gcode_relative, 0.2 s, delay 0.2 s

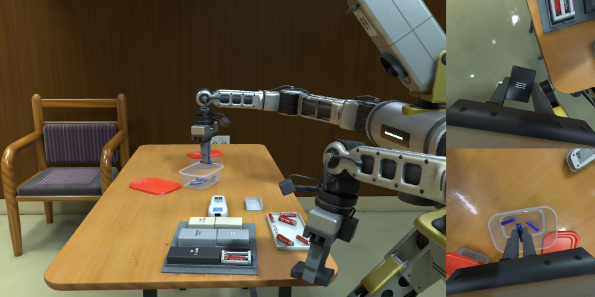R 498 -490 89, -2 1 -100, 50 87 0, 9. L 358 207 65, 20 -4 -98, -61 -79 -9, 45. Base. Camera 593 825 438, -11 -97 -23, -99 12 0

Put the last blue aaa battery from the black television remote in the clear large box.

T1 G91 G1 X0.1 Y-7.4 Z-0.7 A-0.1 B-0.2 C-0.2 S6.5
T2 G91 G1 X0.0 Y0.0 Z0.0 A0.0 B0.0 C0.0 S35.1
